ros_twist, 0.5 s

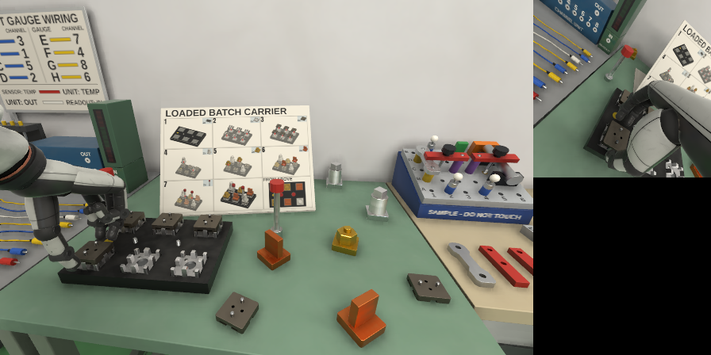R 457 270 884, 0 0 -100, 100 3 0, 62, tips 21 25 177, 34 108 178, 9 108 178, -14 58 88, -31 56 81. Base. Camera 127 -115 1180, 91 13 -40, 14 -99 -1

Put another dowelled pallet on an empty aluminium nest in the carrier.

twist: {linear: {x: 0.021, y: -0.039, z: 0.151}, angular: {x: 0.00, y: 0.00, z: 0.00}}
gripper: {position: 0.062}
thumb: {thumb_x: 0.000, thumb_y: 0.000, thumb_z: 0.000}
index: {index_x: 0.000, index_y: 0.000, index_z: 0.000}
middle: {middle_x: 0.000, middle_y: 0.000, middle_z: 0.000}
ring: {ring_x: 0.000, ring_y: 0.000, ring_z: 0.011}
little: {little_x: 0.000, little_y: -0.002, little_z: 0.003}
cmd_vel: {linear: {x: 0.000, y: 0.000}, angular: {z: 0.000}}
